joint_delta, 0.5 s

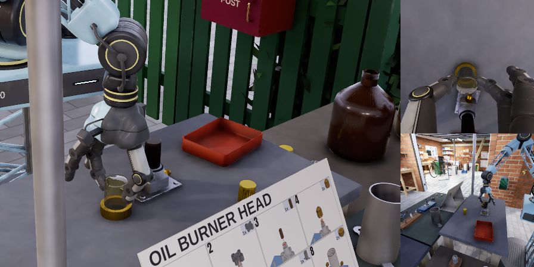R joints 47 42 67 132 -56 48 -141, 512 60 59, -4 -2 -100, -93 -36 5, 38, tips 0 -33 176, 30 95 176, 0 28 178, -30 98 175. Torso joints 486. Camera 1458 -407 688, -74 51 -44, 54 84 7

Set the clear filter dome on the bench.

R497500497500497498502499t500499500i500500500m500501500r500500500
